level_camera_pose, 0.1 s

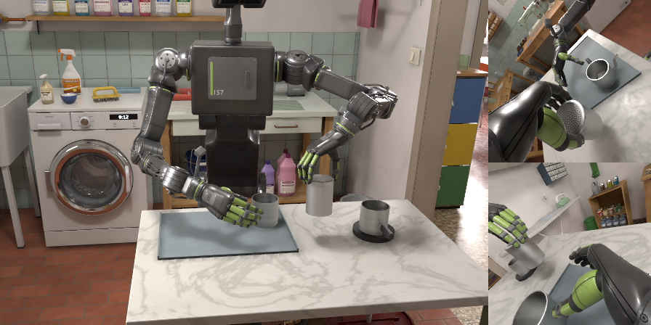R 27 582 1252, 85 42 32, 37 -4 -93, 94, tips 15 -8 124, 21 101 125, 4 101 125, -13 102 122, -28 99 105. L 217 496 1260, 2 100 -9, 99 -1 11, 66, tips 15 -7 124, 22 -86 126, 4 -89 125, -13 -84 122, -28 -85 109. Base. Camera 683, 1 34 94, 100 -2 0
R507646563585542532537496407094t500500500i500500500m500500500r500500500l500500500 L554624565502600491599499511066t500500500i500500500m500500500r500500500l500500500 B500500500

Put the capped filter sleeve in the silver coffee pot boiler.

R507643567575552540549496413095t500499500m500502500r500501500l500502499 L567620569504599488595500530051t502468495i499515499m500511498r501503500
